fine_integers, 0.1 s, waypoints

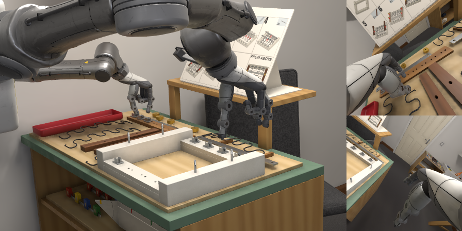R 505 -395 236, 0 0 -100, 100 -1 0, 104, tips 9 -10 133, 26 112 135, 7 113 135, -11 43 72. L 727 350 88, 3 -1 -100, -100 1 -3, 15, tips 15 -29 134, 16 -72 135, 7 -47 80, -11 -43 71. Base. Camera -300 -1278 592, 56 79 -26, 81 -59 -5
50457,-39525,23571,22295,22129,-1,10370,875,-1008,13302,2586,11219,13494,651,11268,13534,-1104,4312,7161,72664,35005,8830,-22040,22164,-361,1457,1500,-2874,13387,1638,-7235,13524,671,-4667,7968,-1084,-4317,7093,0,0,0

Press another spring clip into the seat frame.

50436,-39595,23560,22211,22215,-23,10370,877,-993,13308,2491,11221,13493,655,11266,13535,-1078,4308,7225,77987,40520,6715,-22177,21860,-315,1449,1509,-2808,13357,1634,-7198,13552,683,-4690,7934,-1087,-4377,7059,8,5,3
